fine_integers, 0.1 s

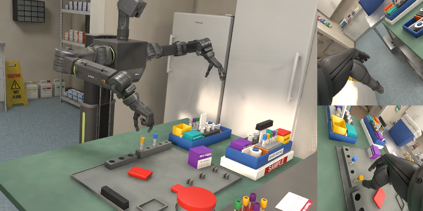R 547 -430 126, 0 0 -100, 86 52 0, 19, tips 13 18 104, 12 61 105, 5 37 62, -8 34 55, -18 33 50. L 456 358 230, 0 0 -100, -100 0 0, 81, tips 13 10 103, 18 -89 104, 3 -90 105, -11 -90 102, -24 -88 86. Base. Camera 1240 -1399 552, -53 81 -27, 82 57 9
54690,-42988,12594,15428,27340,34,1881,1252,1756,10433,1249,6116,10506,550,3679,6218,-826,3366,5531,-1806,3291,4998,45615,35808,22968,22202,-22198,-13,8060,1263,1038,10329,1773,-8906,10424,336,-8955,10524,-1053,-9011,10210,-2365,-8788,8574,0,0,0

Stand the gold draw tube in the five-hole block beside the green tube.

54655,-42944,10120,15461,27402,-76,1912,1269,1718,10433,1243,6120,10503,546,3678,6207,-827,3366,5541,-1791,3293,5005,45612,35804,22968,22199,-22193,3,8060,1263,1038,10329,1773,-8906,10424,336,-8955,10524,-1054,-9011,10210,-2365,-8788,8574,1,-3,2
